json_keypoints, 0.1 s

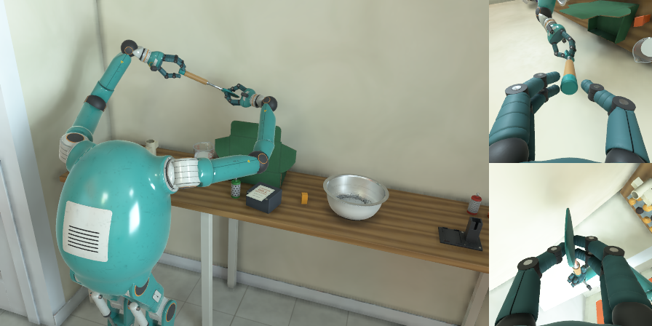R 660 -184 415, 37 93 0, -56 23 -79, 4, tips 0 -10 145, 12 10 146, -12 11 146. L 553 14 518, 45 -78 -44, 10 53 -84, 32, tips 0 25 145, 12 -24 146, -12 -24 147. Base. Camera -1167 -846 1027, 85 27 -45, 32 -95 3
{"right": {"points": [615.1, -295.8, 414.6, 666.6, -187.1, 424.0, 653.3, -181.8, 405.2], "thumb": [0.0, -10.0, 145.0], "index": [11.5, 10.3, 145.6], "middle": [-11.5, 11.1, 146.0]}, "left": {"points": [499.0, 107.9, 570.9, 555.4, 28.1, 496.5, 550.1, 0.6, 540.0], "thumb": [0.0, 25.0, 145.4], "index": [11.5, -23.7, 146.4], "middle": [-11.5, -24.2, 146.8]}, "base": [0.0, 0.0, 0.000]}

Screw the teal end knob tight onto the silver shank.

{"right": {"points": [615.0, -295.8, 414.7, 665.4, -186.8, 422.9, 654.1, -182.2, 407.1], "thumb": [0.0, 21.1, 124.5], "index": [11.5, -11.2, 135.1], "middle": [-11.5, -19.8, 127.1]}, "left": {"points": [499.0, 107.9, 571.0, 554.9, 25.8, 500.4, 550.5, 3.0, 536.4], "thumb": [0.0, 20.0, 145.4], "index": [11.5, -19.7, 146.4], "middle": [-11.5, -19.2, 146.8]}, "base": [-0.1, -0.1, 0.000]}
